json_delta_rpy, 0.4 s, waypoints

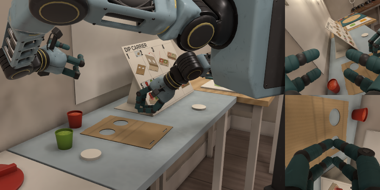R 422 172 959, 57 44 -70, 55 42 72, 0, tips 19 -5 130, 19 8 130, -19 7 130, -19 -7 130. L 439 389 1140, 59 -80 -11, -75 -50 -43, 37, tips 19 27 111, 19 -27 111, -19 -27 111, -19 27 111. Base. Camera -490 626 1307, 86 -43 -29, -45 -90 0

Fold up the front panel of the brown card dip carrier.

{"right": {"position": {"x": 17.1, "y": 15.4, "z": -30.8}, "thumb": {"thumb_x": 0.0, "thumb_y": 1.3, "thumb_z": -0.5}, "index": {"index_x": 0.0, "index_y": -3.1, "index_z": -1.9}, "middle": {"middle_x": 0.0, "middle_y": -3.0, "middle_z": -1.3}, "ring": {"ring_x": 0.0, "ring_y": 3.9, "ring_z": -1.3}}, "left": {"position": {"x": 15.2, "y": -28.2, "z": -38.9}, "rotation": {"roll": 2.4, "pitch": 1.2, "yaw": 7.3}, "thumb": {"thumb_x": 0.0, "thumb_y": -0.5, "thumb_z": 0.1}, "index": {"index_x": 0.0, "index_y": 0.3, "index_z": 0.1}, "middle": {"middle_x": 0.0, "middle_y": 0.3, "middle_z": 0.1}, "ring": {"ring_x": 0.0, "ring_y": -0.3, "ring_z": 0.1}}, "base": {"forward": -0.1, "left": 0.0, "turn_left": 0.0}}
